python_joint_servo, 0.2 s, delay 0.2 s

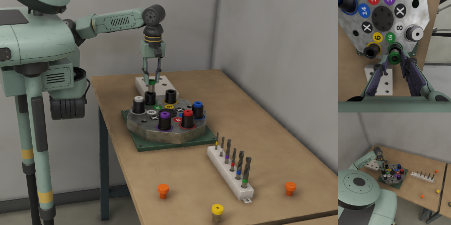R joints -78 109 61 115 59 106 54, 582 91 170, 0 0 -100, -98 19 0, 30. Torso joints 608. Base. Camera -100 -1281 787, 44 78 -44, 88 -46 5
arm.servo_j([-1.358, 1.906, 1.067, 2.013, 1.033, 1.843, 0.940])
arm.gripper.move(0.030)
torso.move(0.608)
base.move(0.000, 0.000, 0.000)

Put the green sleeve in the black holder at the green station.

arm.servo_j([-1.370, 1.899, 1.067, 2.017, 1.039, 1.848, 0.951])
arm.gripper.move(0.000)
